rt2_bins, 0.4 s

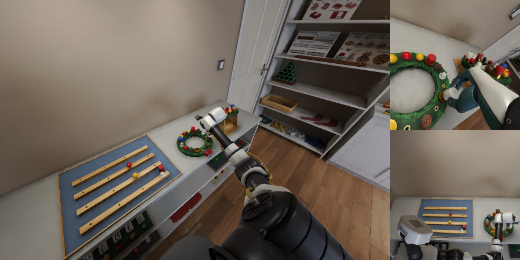R 504 -591 919, 0 0 -100, 75 -66 0, 23, tips 16 26 124, 24 64 125, 7 64 125, -10 43 56, -22 42 51. Base. Camera 70 -64 1473, 58 -52 -63, -66 -75 2

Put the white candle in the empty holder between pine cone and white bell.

0 128 127 123 128 128 128 234 128 128 128 128 128 128 128 128 128 128 128 128 128 128 128 128 128 128
